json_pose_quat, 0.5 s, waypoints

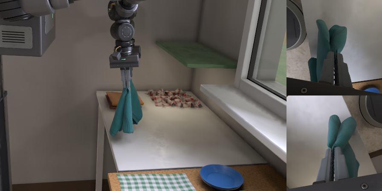R 431 -38 998, 14 -2 -99, -98 17 -14, 4. L 455 113 999, 14 -3 -99, 98 -16 14, 4. Base. Camera 316 -1285 1386, 14 94 -32, 99 -12 8
{"right": {"position": [0.431, -0.038, 0.998], "rotation": [0.045, -0.644, 0.762, -0.054], "gripper": 0.004}, "left": {"position": [0.455, 0.113, 0.999], "rotation": [0.056, 0.762, 0.644, 0.043], "gripper": 0.004}, "base": [0.000, 0.000, 0.000]}

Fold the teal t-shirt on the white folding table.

{"right": {"position": [0.434, -0.034, 0.998], "rotation": [0.054, -0.736, 0.673, -0.049], "gripper": 0.006}, "left": {"position": [0.419, 0.117, 0.998], "rotation": [0.050, 0.676, 0.734, 0.053], "gripper": 0.006}}
